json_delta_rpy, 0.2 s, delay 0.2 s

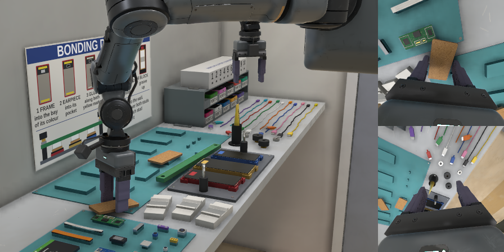R 352 -320 199, 0 0 -100, -81 -59 1, 74. L 452 326 12, 0 8 -100, 89 -46 -3, 57. Base. Camera -133 1186 476, 40 -87 -27, -91 -42 0

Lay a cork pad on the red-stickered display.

{"left": {"position": {"x": 0.0, "y": 0.0, "z": 3.9}, "grip": 0.50}}
